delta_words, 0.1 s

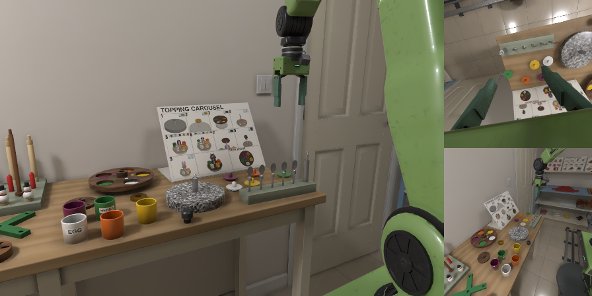R 216 79 955, 0 100 0, -87 0 -49, 91. Base. Camera 376, 0 23 97, 100 0 0

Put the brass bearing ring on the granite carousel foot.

R left 38 down 17 near 5 tipaway 0 close 29 B500500500
